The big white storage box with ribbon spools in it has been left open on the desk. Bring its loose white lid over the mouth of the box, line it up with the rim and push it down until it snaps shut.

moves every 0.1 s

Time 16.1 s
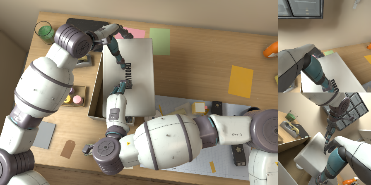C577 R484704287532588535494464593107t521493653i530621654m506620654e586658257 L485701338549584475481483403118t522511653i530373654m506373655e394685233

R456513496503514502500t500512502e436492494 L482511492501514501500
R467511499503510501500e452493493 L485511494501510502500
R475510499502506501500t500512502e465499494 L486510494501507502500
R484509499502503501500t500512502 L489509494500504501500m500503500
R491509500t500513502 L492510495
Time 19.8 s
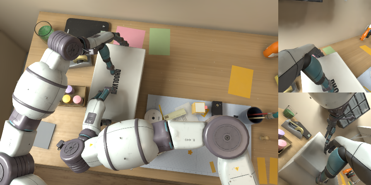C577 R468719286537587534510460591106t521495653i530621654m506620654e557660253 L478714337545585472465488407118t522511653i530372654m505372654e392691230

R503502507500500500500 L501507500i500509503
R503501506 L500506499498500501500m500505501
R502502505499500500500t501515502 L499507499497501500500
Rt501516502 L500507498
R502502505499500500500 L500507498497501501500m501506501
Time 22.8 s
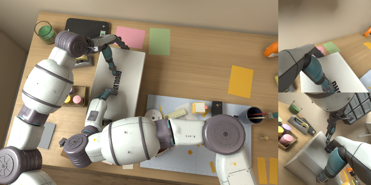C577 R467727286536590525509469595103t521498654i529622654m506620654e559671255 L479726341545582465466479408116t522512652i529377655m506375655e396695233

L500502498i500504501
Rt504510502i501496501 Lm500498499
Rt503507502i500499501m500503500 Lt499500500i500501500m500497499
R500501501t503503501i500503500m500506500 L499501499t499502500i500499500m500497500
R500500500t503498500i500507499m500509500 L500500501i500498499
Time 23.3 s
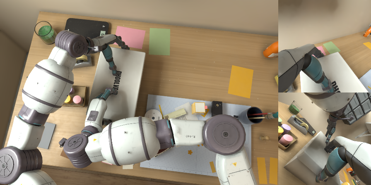C577 R467726286536590525510469595107t522497654i530624655m506625655e559671255 L479726341544582465466479408119t521512652i529376655m506371654e396695234

R500497497t503496499i501508498e498494499 L501497504t499502499i501498499
R500491494t502495499i500505498 L501491506t499502499i501496498
R500481490t499494499i500501500e499483499 L501481505t500501500i501494498
R502474489t497493498e499473498 L500473501t501500500i500492498
R506466490e503462497 L499466492
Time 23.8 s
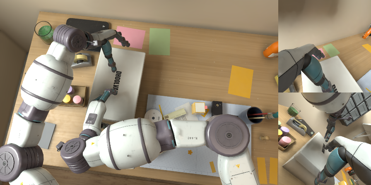C577 R468718283536590526510469595119t523489653i530629654m506630654e559664254 L479718342544582465466479408119t521514652i530373654m506370655e398693236

R511462490t498497499e510459497 L497462482
R517465488e515462498 L496466472
R520471487 L496472468
R519479488e515469496 L495478469
R517487489e513474496 L496486471
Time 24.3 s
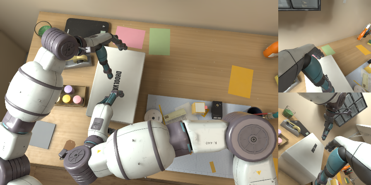C577 R476704276535590526510469594119t522486652i530630654m506630654e566647253 L477703328544583466466480408119t521513652i530370654m506370655e390687228

R513491492e509479496 L497492477
R509495494e507492499 L497496485
R505499498e503495499 L498499494
Re501499500 L500499499
R500501500
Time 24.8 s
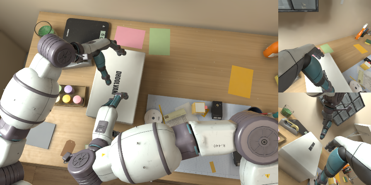C577 R480702274535590526510469595119t522486652i530630654m506630654e569641252 L476701323544583465466479408119t521513652i530370654m506370655e386686223

L500500500
hold
hold
hold
hold
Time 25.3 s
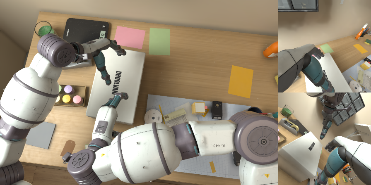C577 R480702274536590526510469595119t522486652i530630654m506630654e569641252 L476701323544583465466479408119t521513652i530370654m506370655e386686223

hold
hold
hold
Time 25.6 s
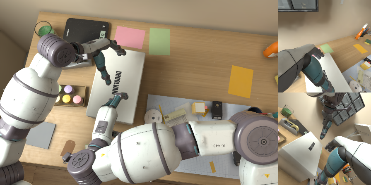C577 R479702274536590526510469595119t522486652i530630654m506630654e569641252 L476701323544583465466479408119t521513652i530370654m506370655e386686223

hold
hold
hold
hold
hold
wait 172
done
